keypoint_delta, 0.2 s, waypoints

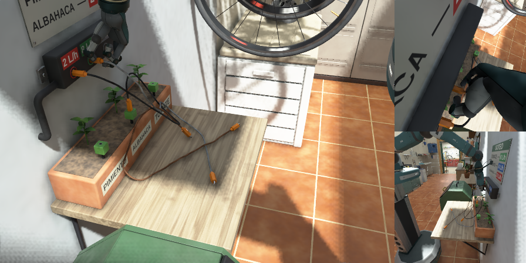R -237 355 772, -49 75 -45, 36 64 68, 18, tips 17 23 106, 17 69 107, 7 44 67. Base. Camera 619, -1 58 82, 100 2 0

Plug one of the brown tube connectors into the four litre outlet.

R502498501501502503498496497t500501500i500500500m499500506
